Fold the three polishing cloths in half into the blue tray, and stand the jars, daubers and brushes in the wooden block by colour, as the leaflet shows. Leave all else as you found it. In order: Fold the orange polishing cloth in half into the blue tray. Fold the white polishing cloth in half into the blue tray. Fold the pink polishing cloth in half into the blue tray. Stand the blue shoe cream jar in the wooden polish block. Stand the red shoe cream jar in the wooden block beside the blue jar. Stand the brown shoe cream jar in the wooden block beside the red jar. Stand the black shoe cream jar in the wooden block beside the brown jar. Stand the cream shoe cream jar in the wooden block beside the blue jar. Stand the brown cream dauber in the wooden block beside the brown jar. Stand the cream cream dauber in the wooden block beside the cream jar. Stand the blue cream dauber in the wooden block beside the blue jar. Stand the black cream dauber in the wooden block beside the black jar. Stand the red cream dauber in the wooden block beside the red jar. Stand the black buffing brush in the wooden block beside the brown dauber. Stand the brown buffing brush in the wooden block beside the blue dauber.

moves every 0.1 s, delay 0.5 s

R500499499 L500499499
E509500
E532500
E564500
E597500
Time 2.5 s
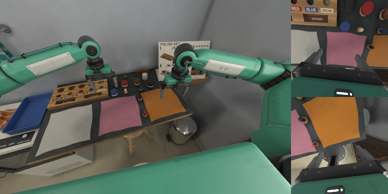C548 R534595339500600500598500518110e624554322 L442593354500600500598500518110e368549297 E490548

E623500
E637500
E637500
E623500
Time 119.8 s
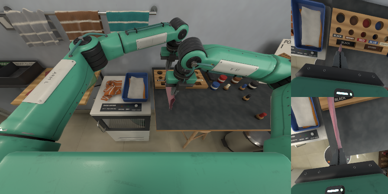C552 R531592330500599512600500499003e623553314 L532592380500599512600500500002e447545335 E500552

R479499520504500500500 L478499520504500500500
R480499519505500500500 L480499519505500500500
R481499517505500500500 L480499518505500500500
R482500516504500500500 L482500516504500500500
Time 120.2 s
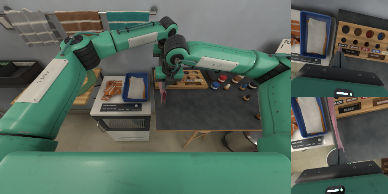C552 R522592339500598518600500500003e613553321 L523592389500598518600500500002e440544335 E500552

R483503517504500500500 L482502517504499500500
R483505517505500500500 L482505517504500500500
R483507516505500500500 L483508517505500500500
R483509516504500500500 L483509516505500501500
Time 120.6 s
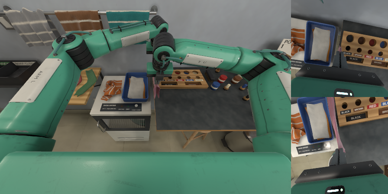C552 R512591349500597525600500500003e604552325 L513591399500597525600500500002e434544335 E500552

R484510515504499500500 L484510515504500501500
R487510514504499500500 L486510514504500500500
R490511512503500501500 L489511512
R492511509502500500500 L492511510502500500500e501505500
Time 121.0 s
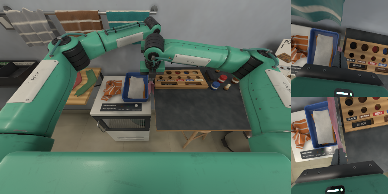C552 R505593357500595531600500500003e597552329 L506593407501595531600499500002e430545335 E500552

R495511507501500500500 L496511508
R498511505 L497510506
R500512504 L498512504
R500513504 L499512504500500500500
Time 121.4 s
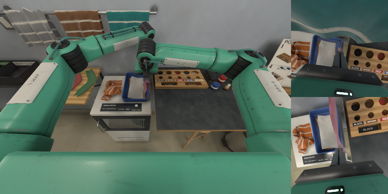C552 R499598364500593536600500500003e590554331 L499598414500593536600500500002e426548335 E500552

R499514503499500500500 L500514504499500500500
R499513502498500500500 L500514503
R499512502 L500512502499500500500
R500511501499500500500 L499511501
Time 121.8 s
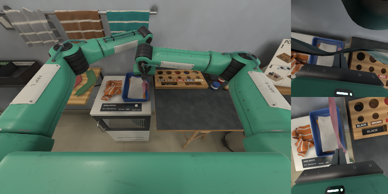C552 R497603367500593537600500500003e588557332 L497603418500593537600500500002e426550335 E500552

R500509500 L499509501
R500507500499500500500 L499507501500500500500
R499503500
hold
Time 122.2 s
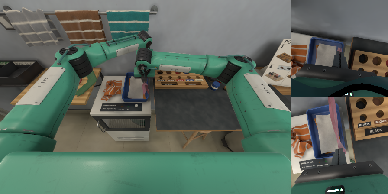C552 R497610369500594535600500500003e587560332 L497610420500593536600500500002e428554336 E500552

hold
hold
hold
hold
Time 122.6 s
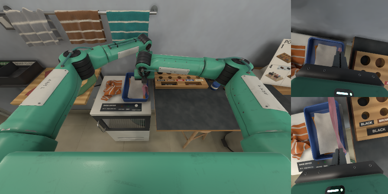C552 R496614370500594534600500500003e587562332 L497614420500594535600500500002e430557336 E500552

hold
hold
hold
hold
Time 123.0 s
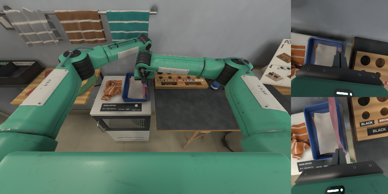C552 R496614370500594534600500500003e587562332 L497614421500594535600500500002e430557336 E500552

hold
hold
hold
hold
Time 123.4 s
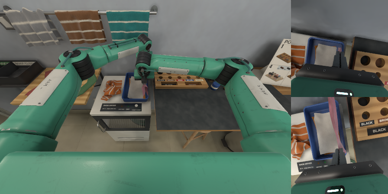C552 R496614370500594534600500500003e587562332 L497614421500594535600500500002e430557336 E500552

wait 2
R499502498 L498502499499499500500
R498505498499500500500 L497505499498499500500
R496508499498500500500 L496508499498500500500
R495509499497500500500 L496509499498500500500
R494509498497500500500 L495509498498500500500
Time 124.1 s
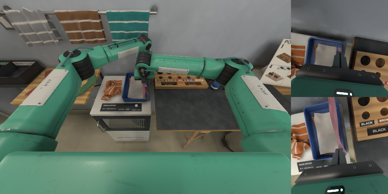C552 R496614370500594534600500500003e587562332 L497614421500594535600500500002e430557336 E500552

R494509498498500500500 L494508498498500500500
R494508499498500500500 L493508499498500500500
R493507499498500499500 L492508499498500499500
R491507499498500498500 L491507499498500498500
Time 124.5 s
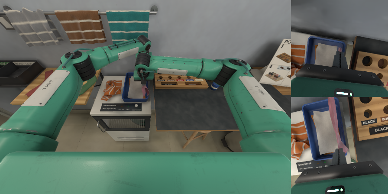C552 R495617370500595532600500500003e586564332 L496617421500595532600500500002e430558336 E500552

R490507499498500498500 L489507499499500498500e496504500
R489507499499500498500 L489507499499500498500e496503500
R490507498499500497500 L490507498498500497500
R490508498498500497500 L489507498498500497500
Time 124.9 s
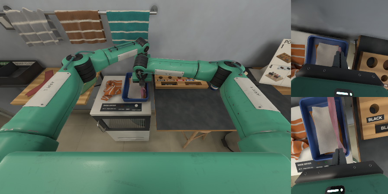C552 R493621370501596528600499500003e583566332 L493621421501596529600499500002e430561336 E500552

R490507499498500497500 L489507499499500497500
R490508498499500497500 L491508498499500497500
R491507499499500497500 L491508498499500497500
R491508499499500498500 L491507498499500498500
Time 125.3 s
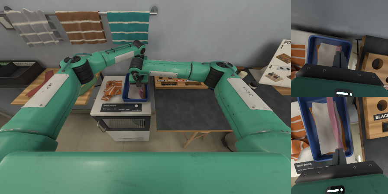C552 R488625370504596526600496500003e577567333 L489625421504596526600496500002e427563335 E500552

R491508499499500498500 L491508499499500498500
R492508499499500497500 L491509499498500497500
R492508498499500497500 L491509498498500497500
R491509498499500498500 L492508498499500497500
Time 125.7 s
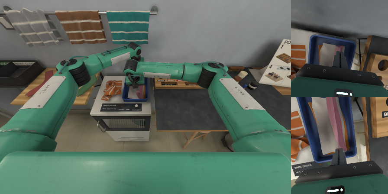C552 R484629370508597523600491500003e570569334 L485629420508597524600491500002e422566334 E500552

R492508498499500498500 L492508498499500497500
R492508499499500497500 L492508498499500497500
R492508499499500497500 L492507499499500498500
R492507499499501498500 L492507499499500498500
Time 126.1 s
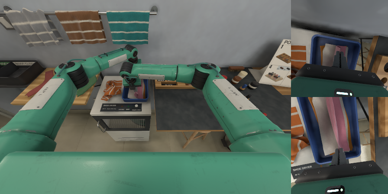C552 R480632370512597522599488500003e563570334 L481632420512597522599488500002e419569334 E500552

R492506499499501498500 L492507498499500497500
R492507499499500497500 L491507498499500497500
R491507498498500497500 L490507499498501497500
R491507499498500497500 L491507499498501497500
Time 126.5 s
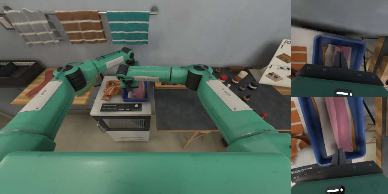C552 R476637370516597520599483500003e557572334 L477637420516597520599483500002e415572332 E500552

R491507499499500498500 L492507498499500497500
R492506499499500498500 L492505498499500498500
R494505499499501498500 L493504498499500498500
R495504499499500498500 L495504499499500498500
